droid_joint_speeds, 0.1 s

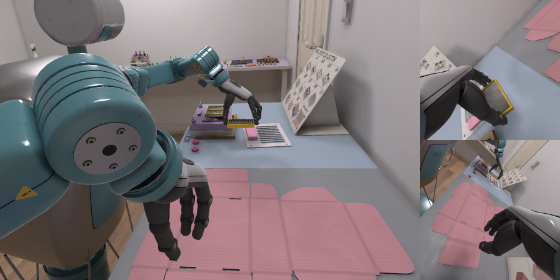R joints 95 87 -53 115 123 -82 -37, 432 -334 166, 0 0 -100, 34 94 0, 26, tips 15 26 124, 24 67 126, 6 67 125. L joints 92 76 -60 137 65 -83 59, 492 288 103, 1 -1 -100, -100 0 -1, 83, tips 15 1 125, 24 -98 126, 6 -96 125. Torso joints 131. Base. Camera 514 -613 418, -13 91 -39, 99 11 -6

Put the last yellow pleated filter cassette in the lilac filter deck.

[0.00, 0.00, 0.00, 0.01, 0.00, 0.00, 0.01, 0.73, 0.000, 0.000, 0.000, 0.000, 0.000, 0.000, 0.000, 0.000, 0.000, -0.08, 1.07, 0.16, 0.14, 0.57, 0.60, -0.62, 0.28, 0.000, 0.000, 0.000, 0.000, 0.000, 0.000, 0.000, 0.000, 0.000, 0.000, 0.000, 0.000, 0.00]
